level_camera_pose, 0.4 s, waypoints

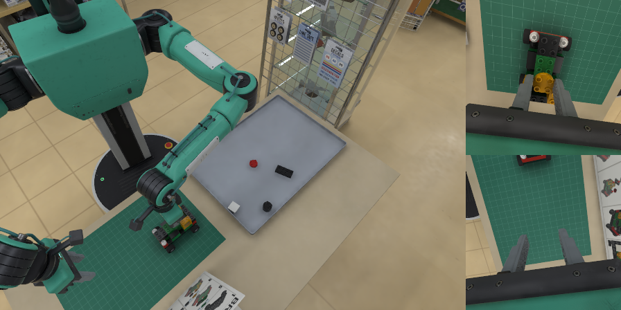R -353 750 164, 20 97 17, 68 -1 -74, 46. L -178 850 327, 0 100 0, -67 0 74, 31. Base. Camera 963, 1 84 55, 100 -1 0
R412687291520597517568499426046 L456713332500600500433500574031 B500500500

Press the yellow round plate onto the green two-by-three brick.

L456717332500600500433500574021
